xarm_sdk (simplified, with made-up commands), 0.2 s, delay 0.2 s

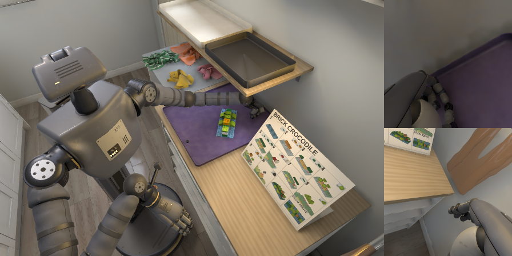R 419 -75 172, 0 0 -100, 99 15 0, 96, tips 15 -12 123, 21 106 124, 4 106 125, -13 107 122, -28 104 102. L 441 711 0, 0 0 -100, -35 -94 0, 4, tips 18 -32 106, 19 -59 107, 7 -43 73, -10 -40 65, -21 -40 58. Base. Camera 676 -265 976, -40 54 -74, 85 53 -7
right.set_servo_cartesian([419.3, -74.9, 172.2, -180.0, 0.2, 98.5])
right.set_gripper_position(850)
right.move_thumb(14.9, -12.0, 123.1)
right.move_index(21.1, 105.6, 124.2)
right.move_middle(3.9, 106.3, 125.3)
right.move_ring(-12.5, 106.7, 121.6)
right.move_little(-28.2, 104.4, 102.2)
left.set_servo_cartesian([441.0, 711.3, -0.3, -180.0, 0.1, -20.4])
left.set_gripper_position(35)
left.move_thumb(17.7, -32.5, 105.8)
left.move_index(18.6, -59.5, 107.2)
left.move_middle(6.6, -43.4, 72.7)
left.move_ring(-10.2, -40.3, 64.8)
left.move_little(-21.4, -39.5, 58.3)
base.move(0.0, 0.0, 0.0)

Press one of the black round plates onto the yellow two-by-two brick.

left.set_servo_cartesian([439.3, 708.3, 41.8, -180.0, 0.2, -20.8])
left.set_gripper_position(2)
left.move_thumb(17.8, -38.5, 103.8)
left.move_index(19.5, -53.6, 104.9)
left.move_middle(6.6, -43.5, 68.4)
left.move_ring(-10.1, -40.3, 60.5)
left.move_little(-20.4, -40.5, 55.1)
